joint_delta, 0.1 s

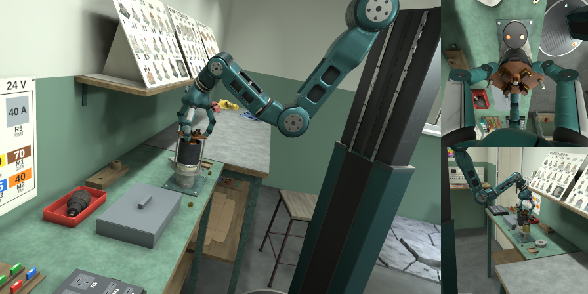R joints 31 16 108 -20 -88 -153, 427 -248 193, 1 1 -100, -44 90 0, 70, tips 0 -41 152, 37 22 152, -40 23 152. Torso joints 812. Base. Camera 749 623 462, -42 -85 -31, -90 39 18

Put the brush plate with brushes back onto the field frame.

R500493488500519507485t500515497i476494494m524487493 B500500500
